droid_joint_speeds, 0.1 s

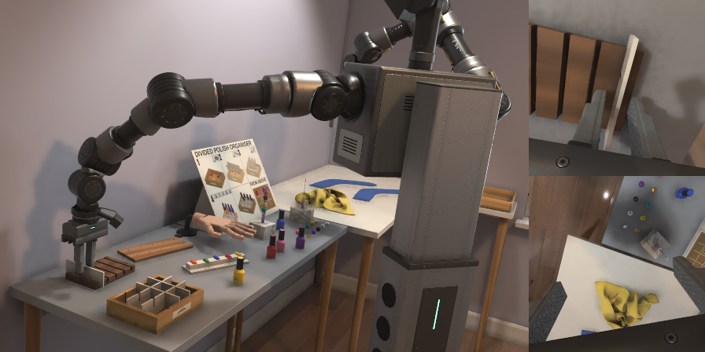R joints 136 2 -137 100 -38 38 -158, 516 -82 387, 0 0 -100, 26 97 0, 110. L joints 18 88 -76 59 -36 24 115, 181 808 46, 0 0 -100, -67 74 0, 24. Torso joints 777. Base. Camera -1186 908 628, 90 -37 -23, -35 -93 10

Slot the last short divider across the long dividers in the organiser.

[0.00, -0.01, 0.00, -0.01, 0.00, 0.00, 0.00, 0.00, 0.01, -0.09, 0.00, -0.10, -0.03, -0.02, -0.04, 0.78, 0.001, 0.000, 0.000, 0.00]
